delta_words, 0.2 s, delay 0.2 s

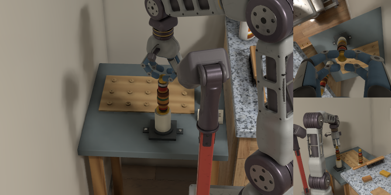R 29 896 1180, 0 100 1, -92 -1 40, 10, tips 19 -14 129, 18 12 128, -18 12 128, -18 -12 128. Camera 1118, -1 64 77, 100 2 0

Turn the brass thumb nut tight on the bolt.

R down 3 ccw 49 open 4t500499501i500503503m500503503r500497503
